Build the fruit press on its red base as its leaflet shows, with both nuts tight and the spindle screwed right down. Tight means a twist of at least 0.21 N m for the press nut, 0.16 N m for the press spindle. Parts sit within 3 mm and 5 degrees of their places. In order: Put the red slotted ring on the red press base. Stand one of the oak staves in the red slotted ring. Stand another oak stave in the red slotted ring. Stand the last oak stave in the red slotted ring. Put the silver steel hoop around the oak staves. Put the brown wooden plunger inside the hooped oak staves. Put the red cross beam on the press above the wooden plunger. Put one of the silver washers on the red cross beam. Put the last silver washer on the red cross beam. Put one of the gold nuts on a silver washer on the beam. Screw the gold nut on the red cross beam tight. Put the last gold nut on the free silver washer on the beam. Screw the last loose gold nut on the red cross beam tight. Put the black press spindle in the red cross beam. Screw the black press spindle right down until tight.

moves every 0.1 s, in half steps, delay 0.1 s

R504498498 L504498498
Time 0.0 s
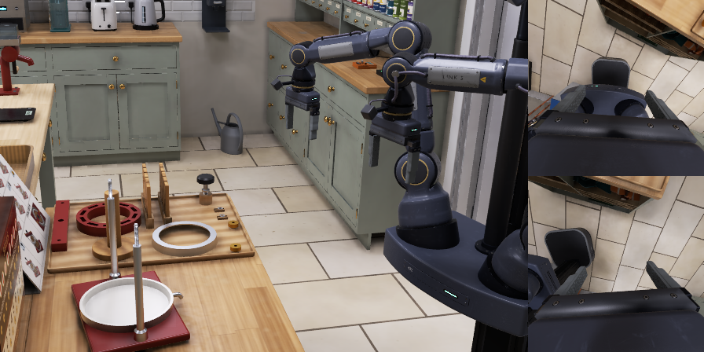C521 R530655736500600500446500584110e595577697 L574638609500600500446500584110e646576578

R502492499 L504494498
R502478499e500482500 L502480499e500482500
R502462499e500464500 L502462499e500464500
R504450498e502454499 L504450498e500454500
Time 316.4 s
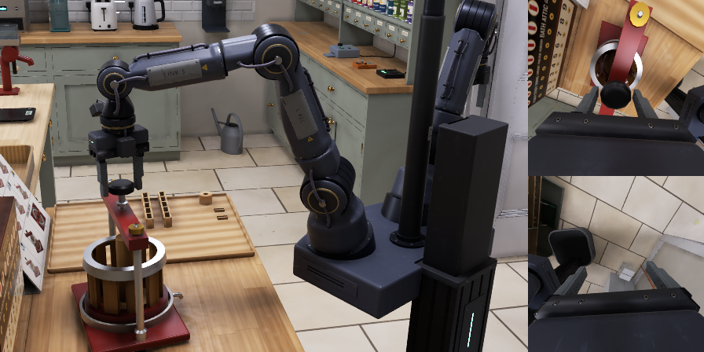C521 R658640759500600500573500569110e633563688 L431640577500600500575500566063e506567589

L501498497500382500500
L502498499500378500500
L502500499500378500500
L500500500500380500500
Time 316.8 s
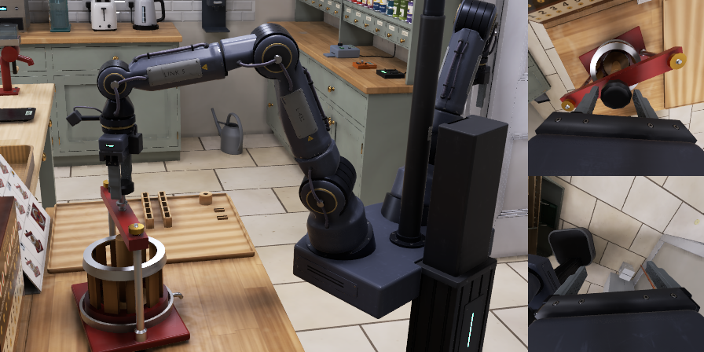C521 R658640759500600500573500569110e633563688 L431640576500600500498500600063e506567590

L502500499500378500500
L502498499500378500500
L502498499500380500500
L500498500498378501500
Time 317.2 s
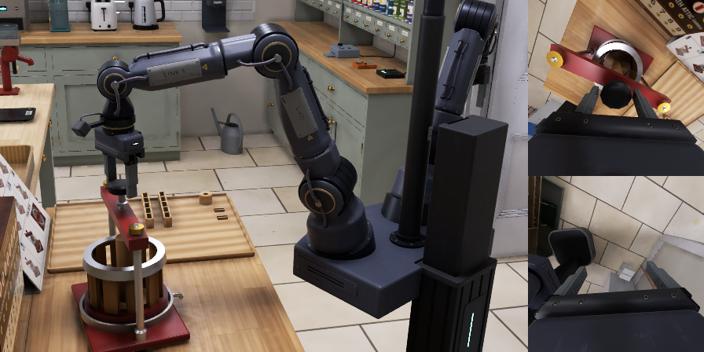C521 R658640759500600500573500569110e633563688 L431640577501600500423500563063e506567591

L501500497498380501500
L502500499500380500500
L502500499500382500500
L502498499500378500500
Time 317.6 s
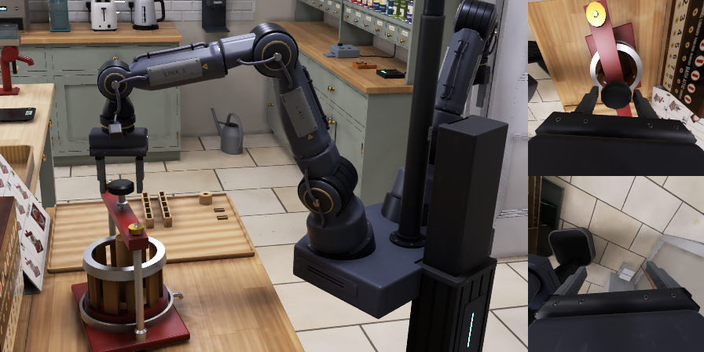C521 R658640759500600500573500569110e633563688 L431640577501600500402501482063e506567592

L502498499500378500500e497500514
L501500497498380501500
L500500500498388501500
L500500500500426500500
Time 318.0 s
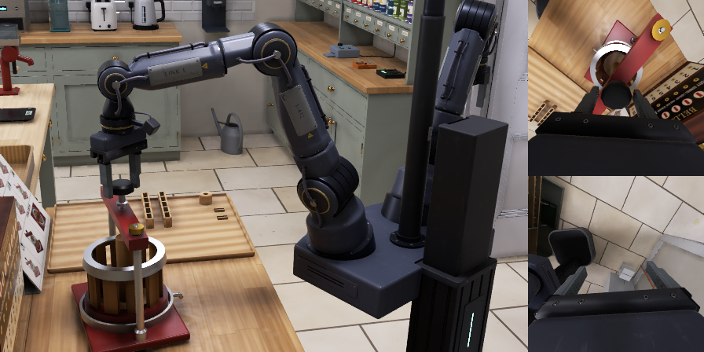C521 R658640759500600500573500569110e633563688 L431640577501600500450500413063e505567595

L501498497
hold
hold
L502500499500500500460
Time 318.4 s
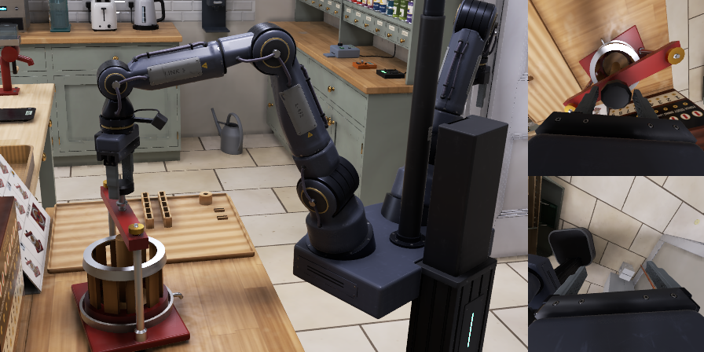C521 R658640759500600500573500569110e633563688 L430640577501600500481500402063e504567596

L502500499500500500460
L502500499500500500460
hold
L502498499500500500460
L502498499500500500490
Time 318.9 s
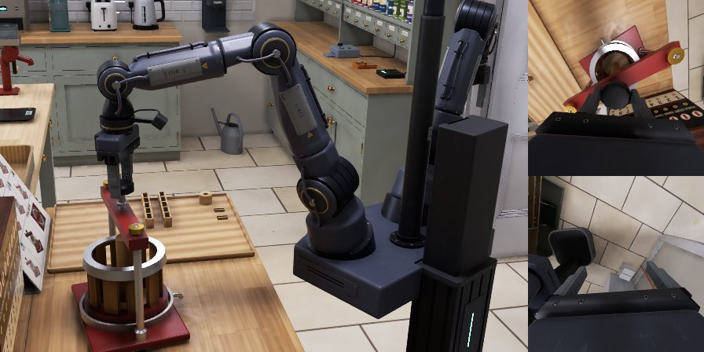C521 R658640759500600500573500569110e633563688 L430640577501600500481500402053e504567596

L502498499500508500490
L502498499501548502490
L502500499501592502500
L502500499500618500500
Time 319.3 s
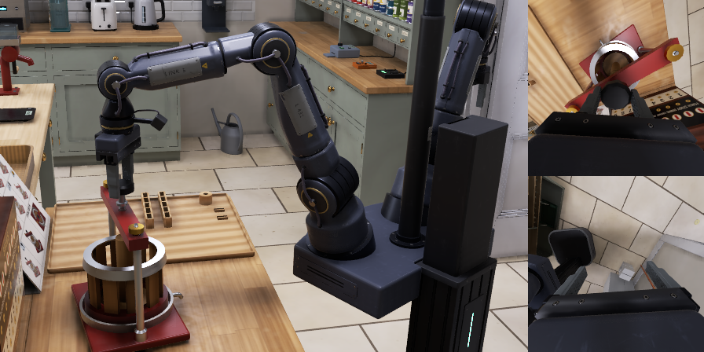C521 R657640759500600500573500569110e633563688 L430640576501600500469500405053e505567595

L502500499500620500500
L502500499502620499500
L502500499502622499500
L503500501502622499500
